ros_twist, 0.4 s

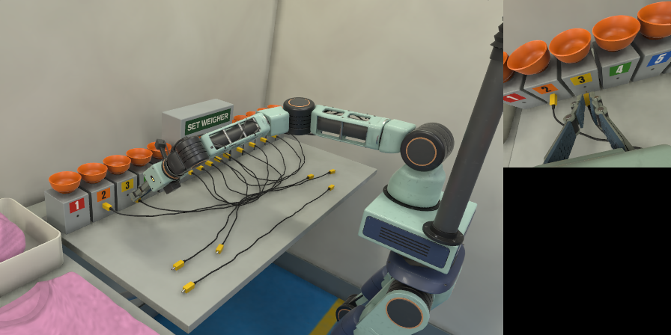R 697 351 888, 70 1 -71, 0 -100 -1, 13. Camera -142 1078 1518, 49 -76 -42, -81 -58 11

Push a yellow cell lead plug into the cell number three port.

twist: {linear: {x: 0.043, y: 0.003, z: -0.003}, angular: {x: 0.01, y: -0.02, z: -0.04}}
gripper: {position: 0.000}
